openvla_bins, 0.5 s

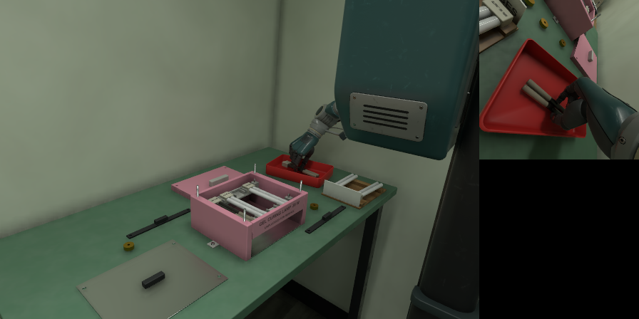R 231 31 1324, -15 81 57, -76 28 -59, 11, tips 16 28 125, 16 64 125, 6 43 67, -9 40 60, -21 38 55. Camera 1322, 3 -93 -36

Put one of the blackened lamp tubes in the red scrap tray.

128 126 128 128 128 128 37 127 118 130 127 135 129 128 128 128 128 128 128 128 129 128
